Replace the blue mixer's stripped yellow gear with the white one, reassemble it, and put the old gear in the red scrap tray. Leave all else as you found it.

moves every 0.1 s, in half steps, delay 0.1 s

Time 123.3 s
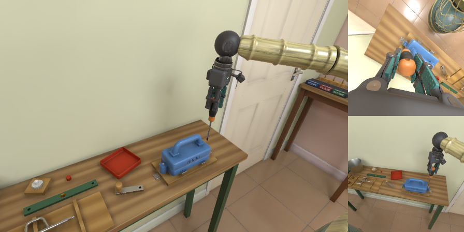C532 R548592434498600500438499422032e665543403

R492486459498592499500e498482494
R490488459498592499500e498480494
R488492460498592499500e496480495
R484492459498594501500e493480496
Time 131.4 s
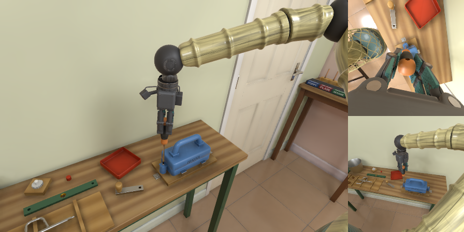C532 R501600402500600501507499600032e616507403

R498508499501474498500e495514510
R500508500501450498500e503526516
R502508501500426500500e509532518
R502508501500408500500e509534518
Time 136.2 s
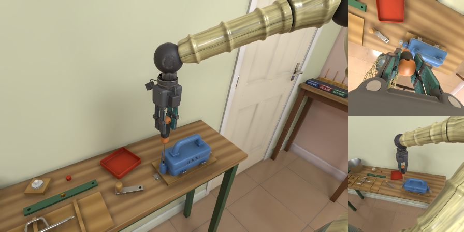C532 R501598402501600500584499554032e612497396

R499498498502600499500e476456461
R500498500501586498500
R500498500499568498500
R500498500500538500500e491484484
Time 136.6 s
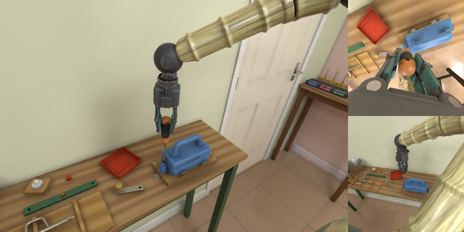C532 R501598402501600499599499488032e607487387

R502500499500512500500
R502500499500502500500
hold
hold
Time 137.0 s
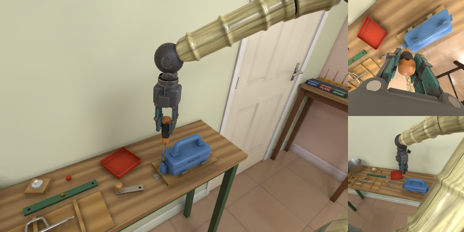C532 R501598402501600499597499477032e605485385

R498502499
R500508500
R500510500
R500510500500496500500
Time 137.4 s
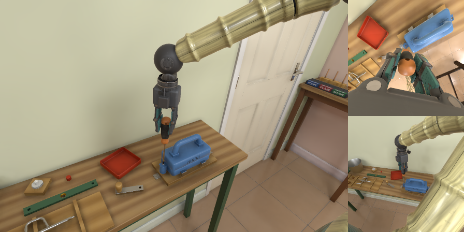C532 R501599402501600499597499477032e605485386

R499508498500474500500
R499508498500446500500e514528527
R500508500500420500500e523544541
R501508502498404501500e528552546
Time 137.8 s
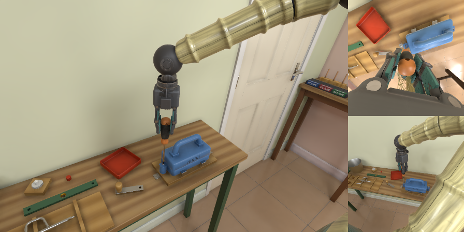C532 R501599402501600500600499505032e606488388

R501508502498396501500e526554545
R500508500498396501500e522552539
R502508499500396500500e521550536
R502508499500394500500e518548534
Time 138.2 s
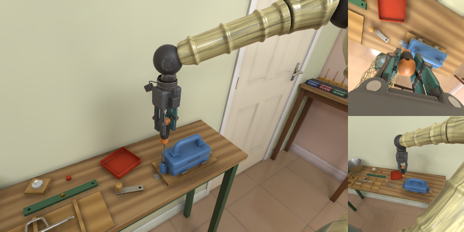C532 R501599402501600500569499572032e612498397

R502508501498394501500e516548533
R501508502500396500500e512544528
R500508500500394500500e510542526
R500508500500394500500e509540524
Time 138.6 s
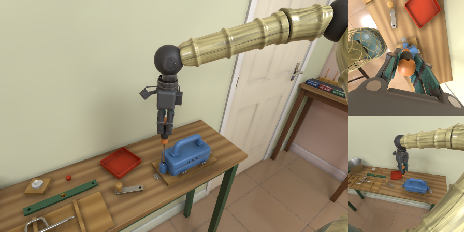C532 R501599402500600501498499600032e616507403

R502508499500394500500e509540522
R502508499500394500500e510540520
R502508499500396500500e508538519
R500508500500396500500e506538519
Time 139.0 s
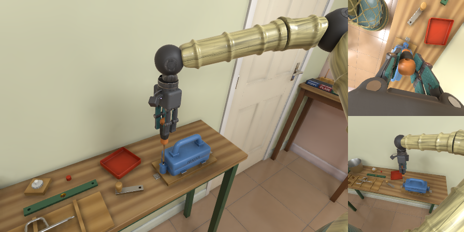C532 R501599402500600501428499569032e618515408

R500508500500394500500e505534517
R500508500500394500500e505534515
R502508499500396500500e505534515
R500508500500394500500e504530513
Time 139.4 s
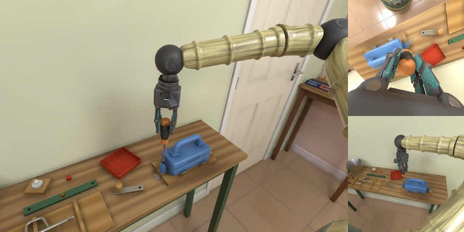C532 R501599402499600501400499499032e619522411

R500508500500396500500e504532513
R500508500500396500500e502534514
R500508500500394500500e503528512
R500508500500398500500e501530512
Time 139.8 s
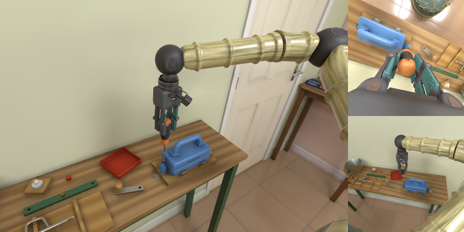C532 R501599402499600500430499429032e620529414

R500508500500412500500
R501508502500430500500
R500508500500460500500
hold
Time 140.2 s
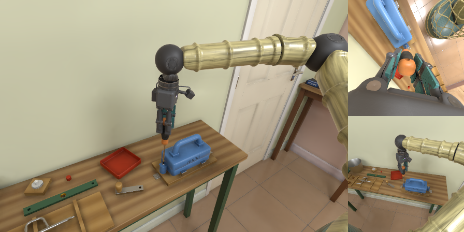C532 R501599402499600499481499402032e620533415

R500508500502496499500
hold
hold
R500498500
R500490500500504500500
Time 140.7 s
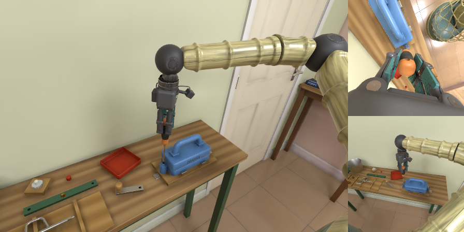C532 R501599402499600499484499401032e620533415

R500488500500528500500
R499492498502554499500e501488496
R499498498502578499500e498486494
R498500501500594500500
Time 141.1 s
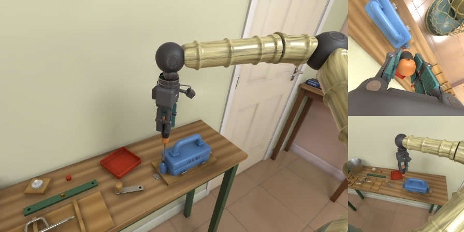C532 R501598402499600500464499407032e621531415

R500498500500602500500e499474490
R499498498500604500500
R499500498500604500500e495474489
R499498498499602498500
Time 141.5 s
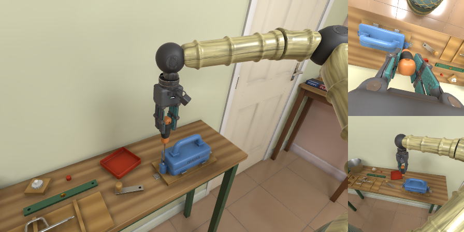C532 R501598402499600500410499456032e620526412

R500498500499604498500e496470487
R500498500502604499500
R499498498502602499500e493466483
R498498499500602500500
